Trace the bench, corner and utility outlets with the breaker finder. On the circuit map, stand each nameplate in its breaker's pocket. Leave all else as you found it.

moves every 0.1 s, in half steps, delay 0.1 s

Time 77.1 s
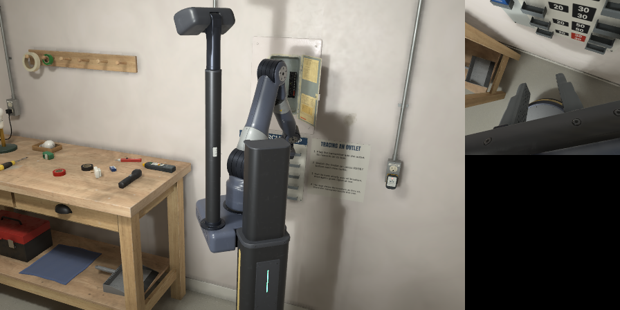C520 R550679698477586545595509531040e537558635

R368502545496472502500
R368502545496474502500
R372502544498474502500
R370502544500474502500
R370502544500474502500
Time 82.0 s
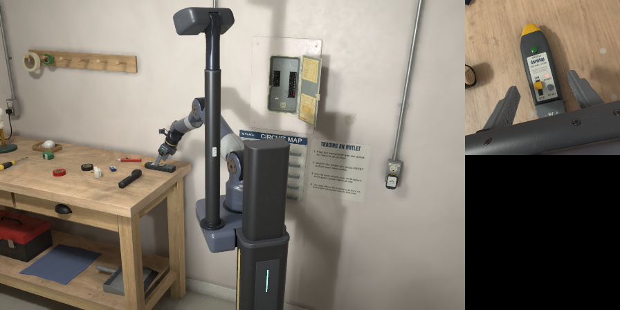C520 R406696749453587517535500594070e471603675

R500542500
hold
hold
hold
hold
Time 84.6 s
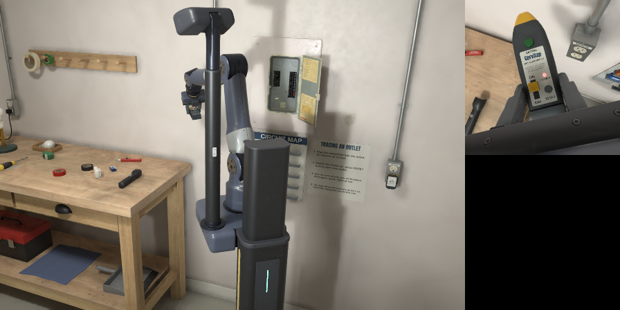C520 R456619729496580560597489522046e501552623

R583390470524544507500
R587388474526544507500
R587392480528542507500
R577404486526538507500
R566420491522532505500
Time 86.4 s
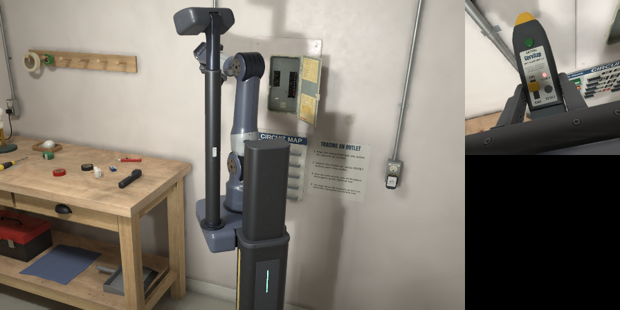C520 R487579720528557577594500465046e514549603

R601520469476502507500
R610524467472502507500
R614524464472502507500
R614524464474502509500
R614524464476500509500
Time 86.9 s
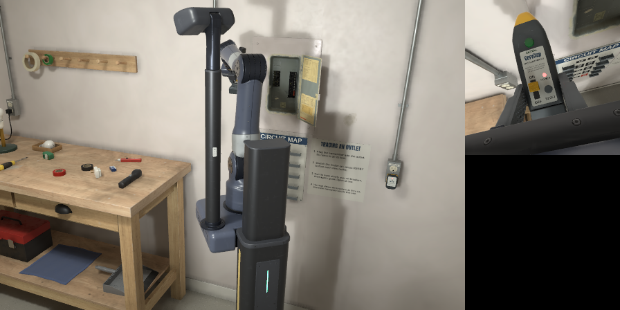C520 R513585712524575562594499465046e516549594

R612524466478500509500
R593516485484500507500
R574510508490500504500
R554506529494500500500
R540500540
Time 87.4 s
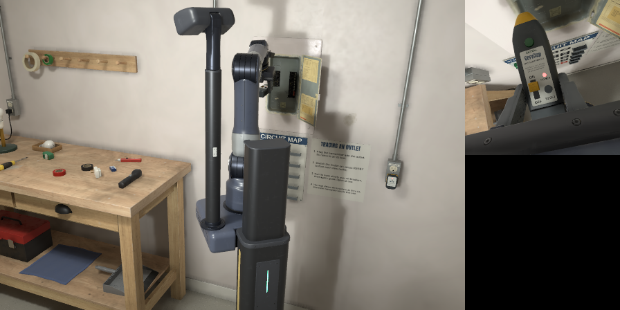C520 R539591707517586548594501465046e512549597

R521482529
R509466512
R502458500
R500458498
R500458498
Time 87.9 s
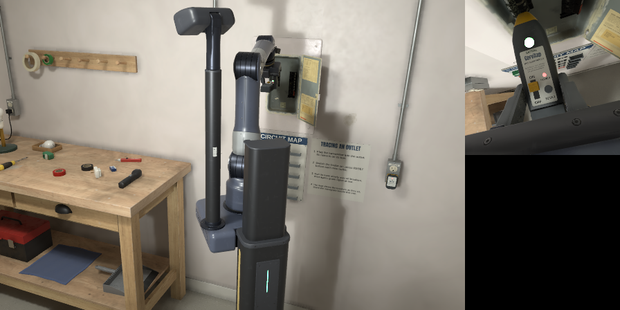C520 R545585713518586547594500465046e514549605

R500458500
R502460500
R510464496
R535474486
R561486477
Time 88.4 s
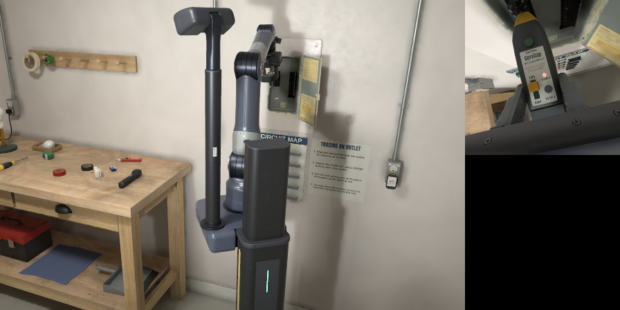C520 R545574713518586547594500465046e515549607

R573498472
R573504472
R547520482
R518536493
R502544498
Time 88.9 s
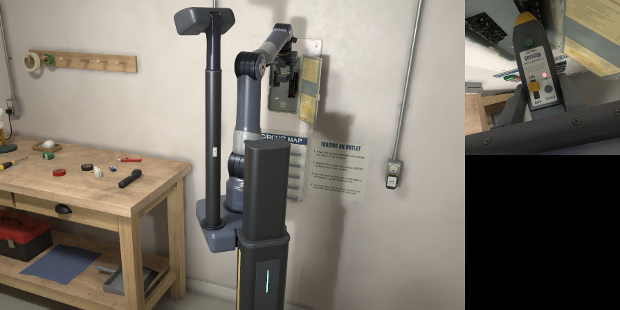C520 R562575707517586547594500465046e515549607

R500544500
R500544500
R500544500
R500542498
R500544498
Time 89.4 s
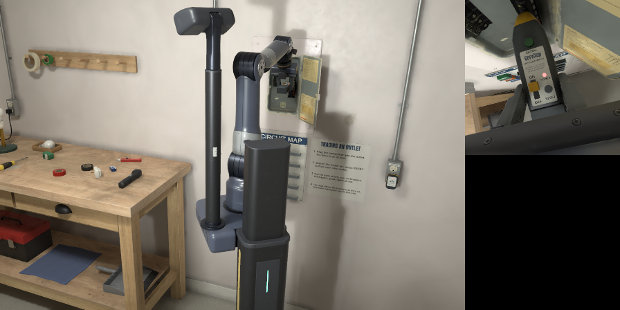C520 R562587707518586547594500465046e514549604

R498542498
R492538500
R468514504
R446488507
R443474513
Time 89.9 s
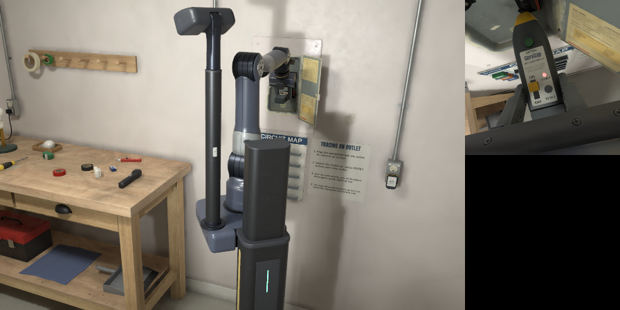C520 R559597707518586547594500465046e513549603

R447472521
R455472526
R465476526
R479486517
hold
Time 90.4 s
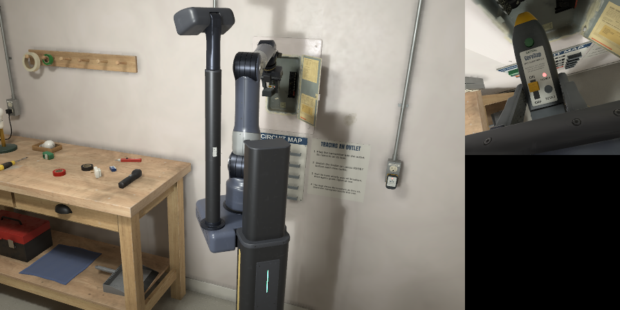C520 R546590712518586547594500465046e514549604

hold
hold
hold
R500486498
R500476498
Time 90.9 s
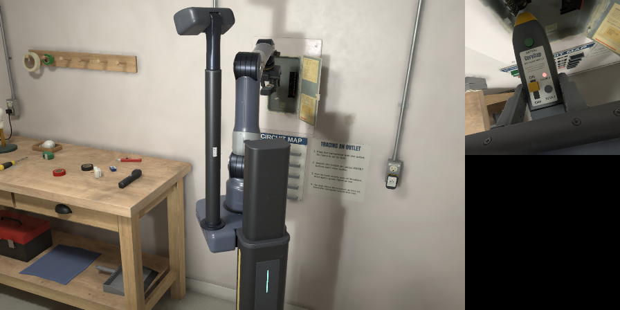C520 R545590713518586547594500465046e514549604

R500482500
hold
R502498500
hold
hold
hold
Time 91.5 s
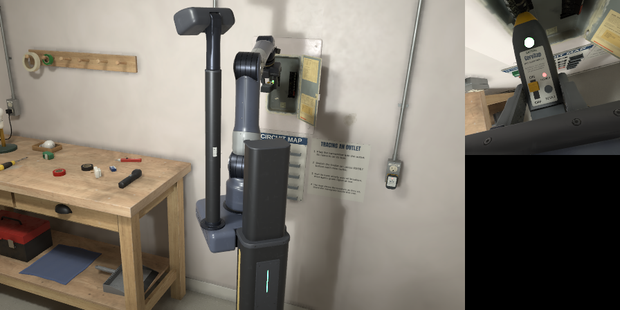C520 R545587713518586547594500465046e514549605

R500486498
R500476498
R500482500
hold
hold
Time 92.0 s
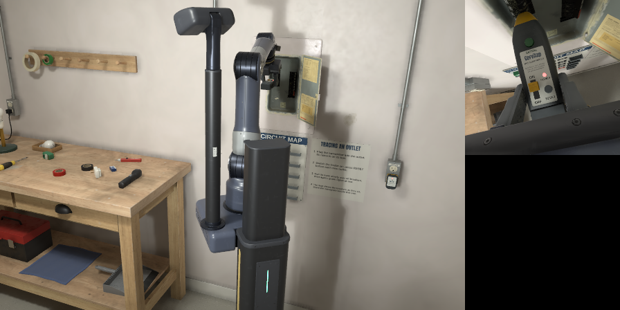C520 R545584713518586547594500465046e514549605

hold
R480504467500498500500
R455514440498492502500
R426536456494480502500
R404564497490468502500
R397578527488462503500
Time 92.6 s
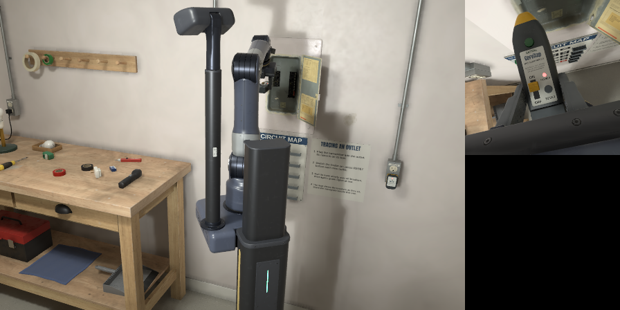C520 R535588705514587547596500472046e512549596

R398580537490462504500
R396582539492462504500
R398580537492462504500
R398580535492462504500
R398580535494462502500
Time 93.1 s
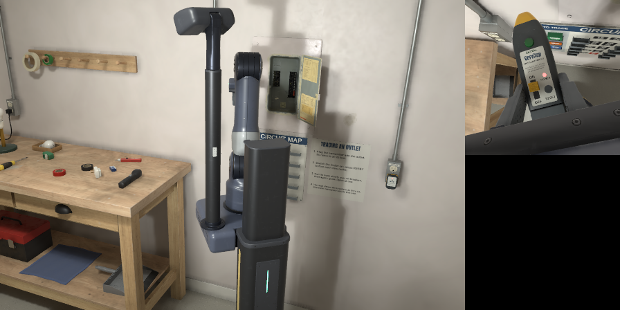C520 R507610714496591540600501507046e514549606

R398580535494462502500
R400580535496464504500
R398582535496464504500
R400580535498466504500
R400582535500468504500
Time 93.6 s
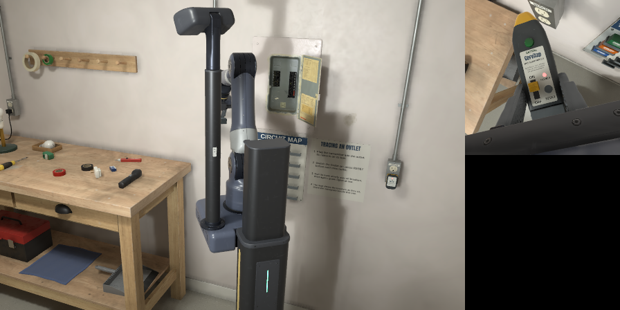C520 R480632723481593531591504541046e508552626

R400582535500468504500
R402580535502468504500
R404582537502468504500
R404582535504470504500
R404582535504470504500
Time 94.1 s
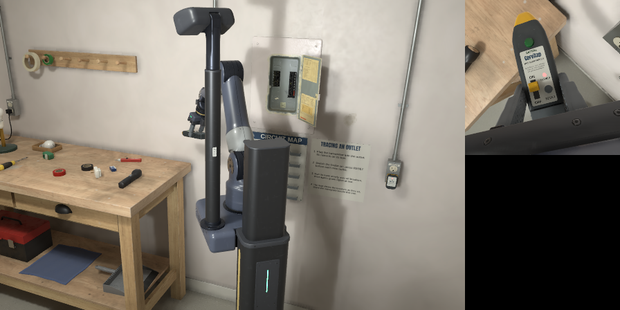C520 R452654733470592524575507566046e497562648

R406580535506470504500
R402584535508470506500
R402584535510470506500
R403582533510472506500
R403582533510472508500
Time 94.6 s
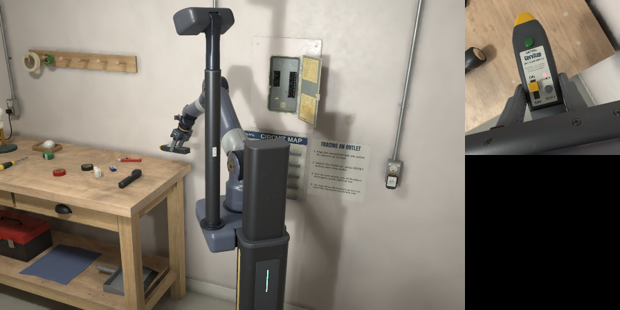C520 R425678742461590519553505585046e481582666

R411580530512474507500
R439580523508482506500
R471574511504490504500
R492552504
R500534502502500502500
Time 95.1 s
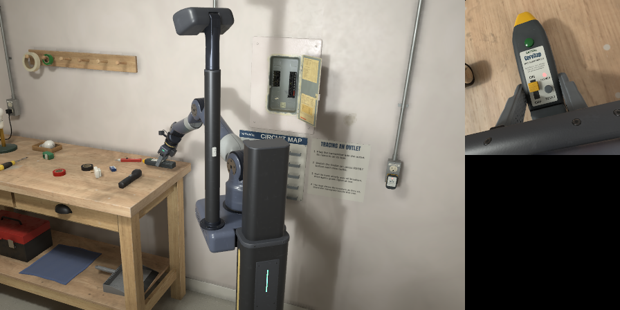C520 R406700748454587517535500594046e470605676

R502514500
hold
hold
R504504500500500500514
hold
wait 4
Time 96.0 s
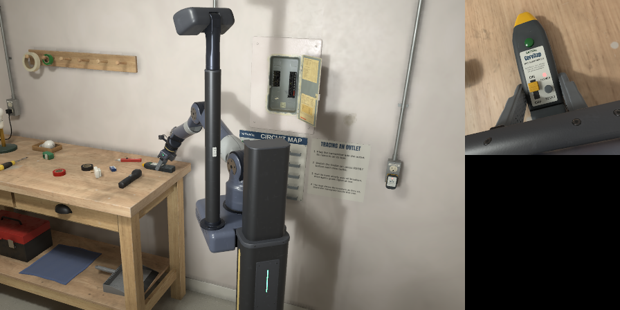C520 R405704749453587517535500594046e470608677

hold
hold
hold
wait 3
R504496498
hold
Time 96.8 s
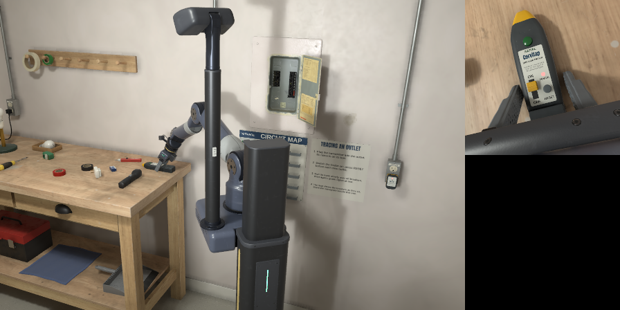C520 R406705749453587517535500594060e470609677

R502496498
hold
hold
R512458495500500500508
R528422491498504502500
R567420475496508502500
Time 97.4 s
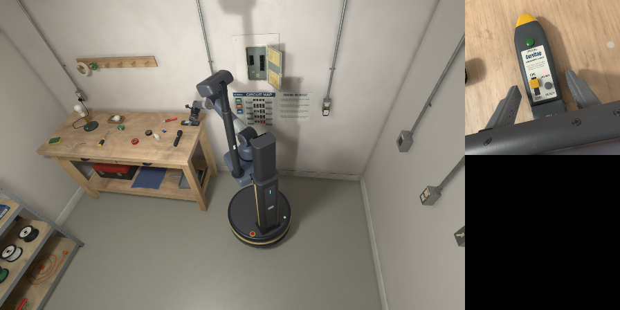C548 R363852674451587510520500598068e437759613

R607448476492512501500
R628466472492516501500
R632480469492518501500
R634486469492520501500
R638490471492520501500
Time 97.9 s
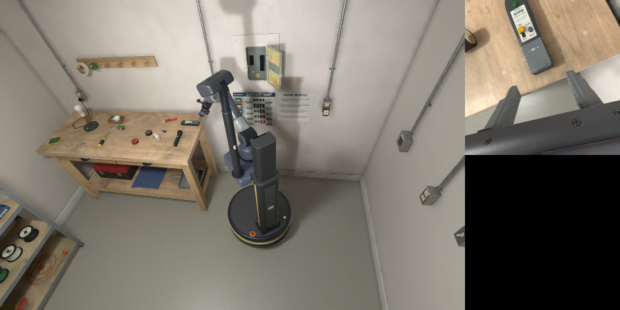C548 R393841667451586511533507594068e453736608

R640492474492520501500
R638494475494522501500
R638494475496522502500
R640496476496522500500
R639496478496524500500
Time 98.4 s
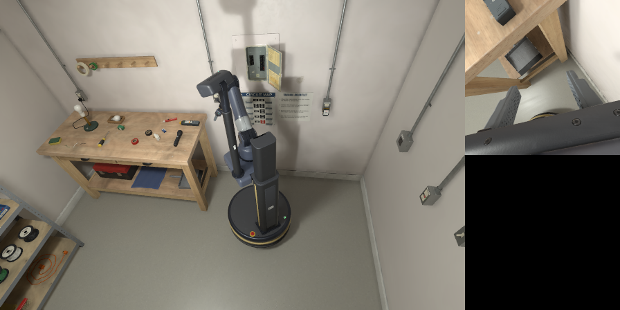C548 R430839660452586516551513585068e473722602

R637498477496524502500
R637498477498524502500
R639498478500526500500
R639496480502526500500
R641496480502526500500
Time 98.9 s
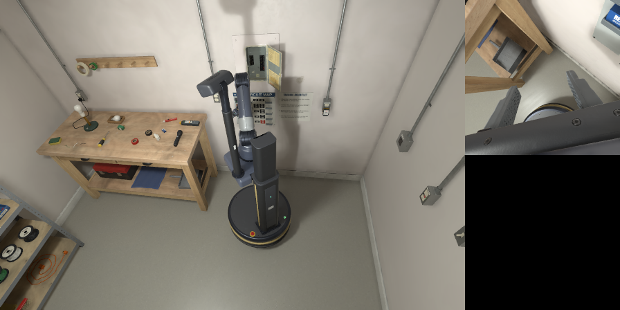C548 R468838654455586526569515570068e491716596

R639496480502526500500
R639496480504528500500
R639496482506528501500
R641496482506526499500
R641494480506526499500
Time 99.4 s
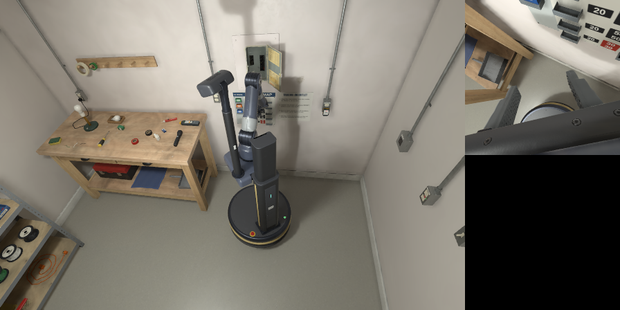C548 R505836649462584540585514551068e508713589

R639494482508526499500
R641492482508526499500
R639492484508524499500
R643492484510524499500
R639490484510522497500
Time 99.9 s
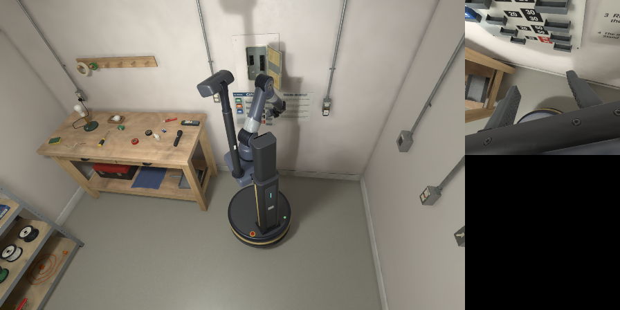C548 R543834644473580554594511531068e525715582

R639488482510522497500
R639488484510522497500
R637488483510520497500
R637486481510520497500
R635486481510520497500
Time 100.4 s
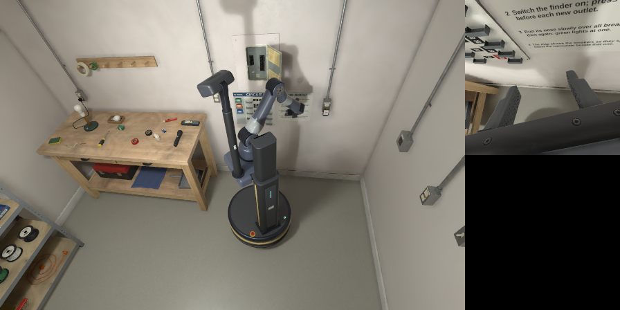C548 R581831639486574566599507513068e541721576

R639486482513520495500
R637484479515520496500
R635484479513520495500
R633482479513520493500
R635482479515520494500
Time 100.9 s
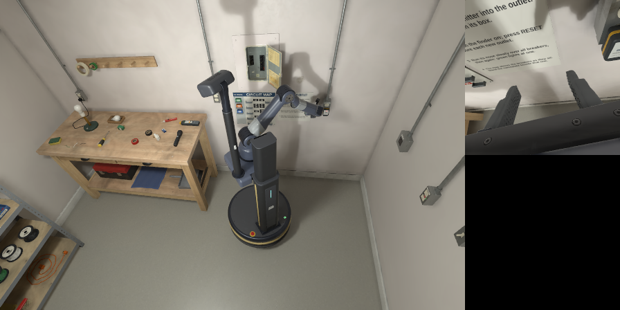C548 R619827634502566575600504495068e556732570

R629486484515518494500
R620494493513516493500
R578512521509512495500
R539526543504506496500
R510520537
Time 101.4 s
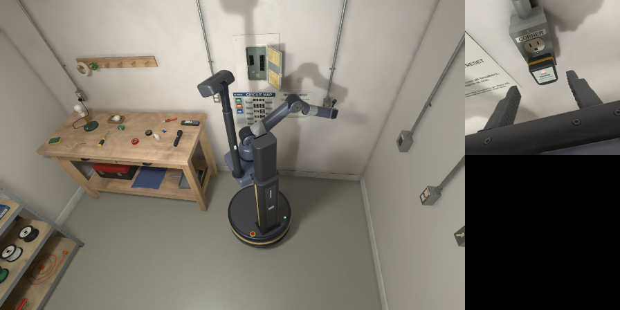C548 R649827634515558580598501482068e569749568

R500508514
hold
hold
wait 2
R496498502
R494498501
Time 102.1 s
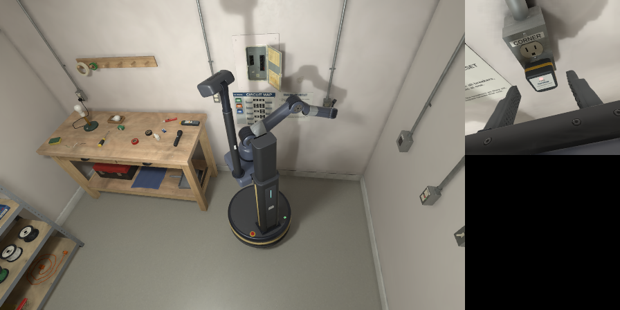C548 R649829637515557580598500481068e570752570

R494498501
hold
hold
R500512520500500500492
R504526539
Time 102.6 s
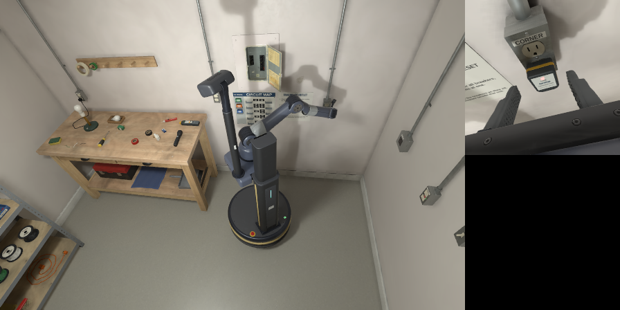C548 R649829637515557580598500481068e570752570

R505532547
R505528541
R501516524
R499504506
hold
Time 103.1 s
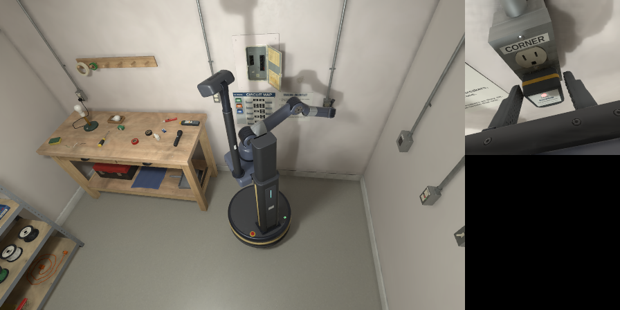C548 R650837647515558580598500481060e572760576

R498498500500500500476
hold
hold
hold
hold
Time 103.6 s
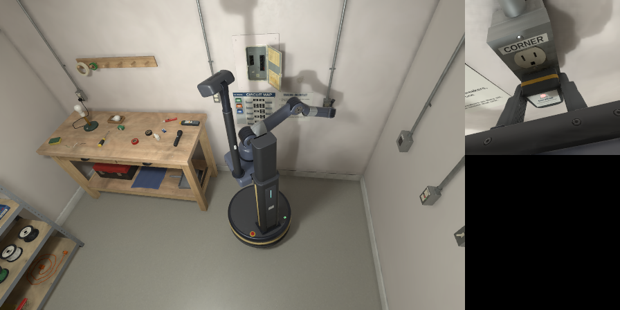C548 R651836647515558580598500481045e572760576

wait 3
R493498487
R491498473
R489498458
R484498442500500500500
R483496420498506502500
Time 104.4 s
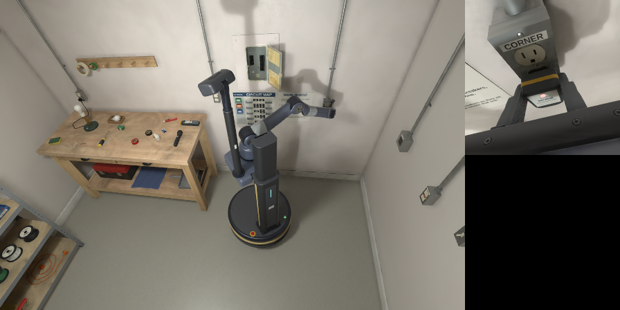C548 R650837645516557581598500480045e572759575

R489490420496516502500
R502482444492538503500
R511476459489558505500
R510470463490564503500
R507466458490568501500
